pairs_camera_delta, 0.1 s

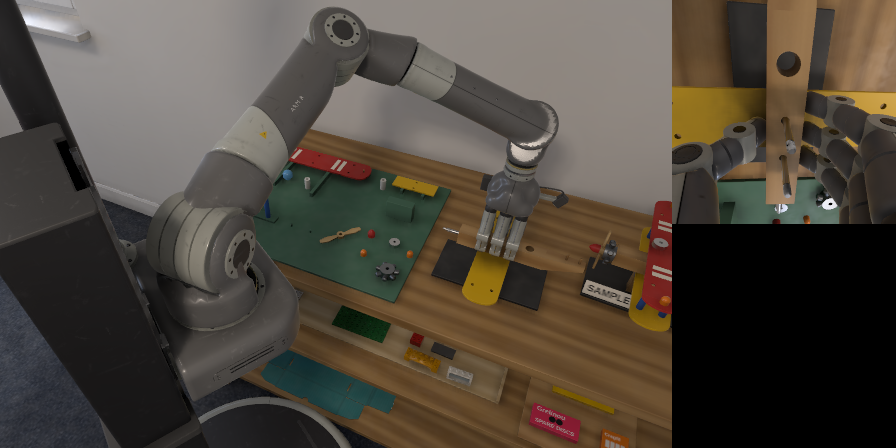R 357 38 1092, -2 79 62, -44 55 -71, 27, tips 0 -26 175, 30 24 177, 0 23 177, -30 24 177. Base. Camera 1636, -2 -74 -67

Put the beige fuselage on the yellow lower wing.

position x=+0 y=+3 z=+3 rotation rx=+0.0 ry=+0.1 rz=-0.1 grip=-15 thumb thumb_x=+0 thumb_y=+17 thumb_z=-5 index index_x=+0 index_y=-9 index_z=-3 middle middle_x=+0 middle_y=-10 middle_z=-4 ring ring_x=+0 ring_y=-9 ring_z=-3
